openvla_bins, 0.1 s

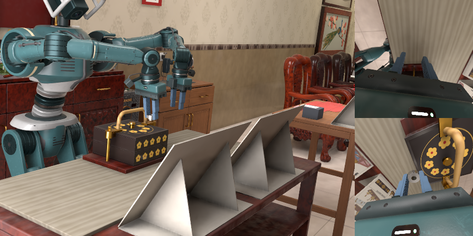R -91 -10 1671, 2 94 33, -75 -21 63, 28. L -2 -53 1971, -9 97 22, 64 23 -74, 43. Base. Camera 1406, 9 -97 -22

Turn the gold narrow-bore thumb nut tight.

111 127 125 132 87 119 0 115 131 110 129 121 126 100 128 128 128
